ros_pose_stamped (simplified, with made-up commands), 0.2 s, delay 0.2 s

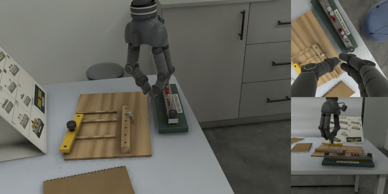R 724 105 125, -7 3 -100, -96 28 7, 1, tips 0 -13 177, 15 7 177, -15 13 179. Camera 504 907 553, 25 -84 -48, -96 -26 -3
pose: {position: {x: 0.7242, y: 0.1049, z: 0.1253}, orientation: {x: 0.597, y: -0.801, z: -0.030, w: 0.020}}
gripper: {position: 0.0005}
thumb: {thumb_x: 0.0000, thumb_y: -0.0127, thumb_z: 0.1768}
index: {index_x: 0.0152, index_y: 0.0073, index_z: 0.1772}
middle: {middle_x: -0.0152, middle_y: 0.0134, middle_z: 0.1785}

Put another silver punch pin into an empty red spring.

pose: {position: {x: 0.7164, y: 0.0716, z: 0.1319}, orientation: {x: 0.711, y: -0.703, z: -0.026, w: 0.025}}
gripper: {position: 0.0001}
thumb: {thumb_x: 0.0000, thumb_y: -0.0113, thumb_z: 0.1761}
index: {index_x: 0.0152, index_y: 0.0071, index_z: 0.1772}
middle: {middle_x: -0.0152, middle_y: 0.0098, middle_z: 0.1774}
